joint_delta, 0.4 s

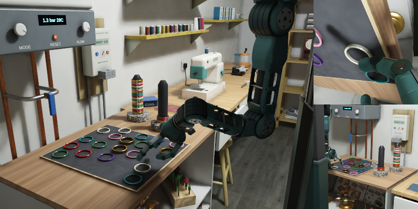R joints -36 -5 120 -52 -99 -81, 415 94 56, 45 5 -89, -31 94 -11, 94, tips 0 -80 153, -2 -1 144, -73 42 153. Torso joints 684. Base. Camera 224 960 523, 21 -93 -30, -98 -22 0

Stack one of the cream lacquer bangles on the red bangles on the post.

R453541422498493554501t500500500i500500500m500500500 B500500500
